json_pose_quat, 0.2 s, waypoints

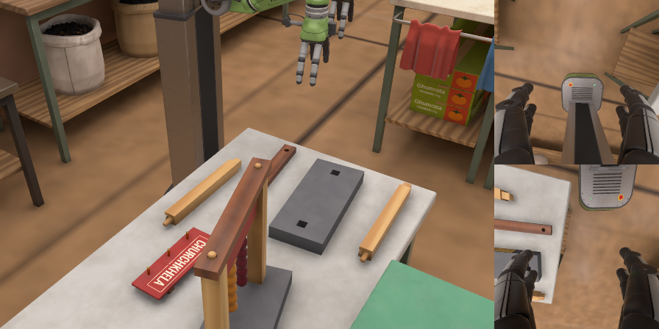R 372 -260 217, 0 0 -100, 0 100 0, 126, tips 18 -74 147, 18 74 147, -18 74 147, -18 -74 147. L 376 69 217, 0 0 -100, 0 -100 0, 126, tips 18 74 147, 18 -74 147, -18 -74 147, -18 74 147. Base. Camera 669 -1593 873, -28 76 -59, 94 34 -1
{"right": {"position": [0.372, -0.260, 0.217], "rotation": [0.002, 0.000, 1.000, 0.000], "gripper": 0.126, "thumb": [0.018, -0.074, 0.147], "index": [0.018, 0.074, 0.147], "middle": [-0.018, 0.074, 0.147], "ring": [-0.018, -0.074, 0.147]}, "left": {"position": [0.376, 0.069, 0.217], "rotation": [0.000, 1.000, 0.000, 0.002], "gripper": 0.126, "thumb": [0.018, 0.074, 0.147], "index": [0.018, -0.074, 0.147], "middle": [-0.018, -0.074, 0.147], "ring": [-0.018, 0.074, 0.147]}, "base": [0.000, 0.000, 0.000]}

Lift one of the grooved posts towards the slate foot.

{"right": {"position": [0.375, -0.261, 0.216], "rotation": [0.002, 0.000, 1.000, 0.001]}, "left": {"position": [0.379, 0.068, 0.216], "rotation": [-0.001, 1.000, 0.000, 0.002]}, "base": [0.031, 0.000, 0.005]}
